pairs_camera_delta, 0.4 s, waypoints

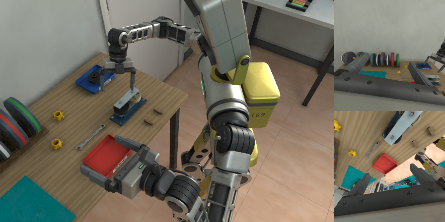R -204 -98 1152, -9 87 49, 93 -10 35, 110. L -148 102 652, -87 -34 37, 50 -49 71, 110. Base. Camera 1069, 0 -63 -77

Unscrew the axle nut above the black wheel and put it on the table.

R: position x=-5 y=+11 z=+73 rotation rx=+17.3 ry=+20.3 rz=+10.3 | L: position x=+0 y=+0 z=+0 | base forward=+0 left=+0 turn_left=+0.0
